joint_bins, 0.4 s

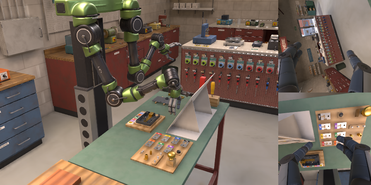R joints -19 15 104 38 -101 122, 507 -6 1091, 0 -1 -100, 0 -100 1, 63, tips 0 -41 145, 12 39 146, -12 39 146. L joints 76 -1 142 1 -108 -23, 230 660 1267, 48 82 -32, -35 -15 -93, 120, tips 0 69 145, 12 -68 147, -12 -68 147. Torso joints 796. Base. Camera 1015 -1283 1760, -47 80 -38, 87 50 -3

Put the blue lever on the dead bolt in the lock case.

127 128 128 128 128 128 128 128 128 128 128 128 128 128 128 128 129 128 127 128 128 128 243 128 128 128 128 128 128 128 128 128 128 128 128 128
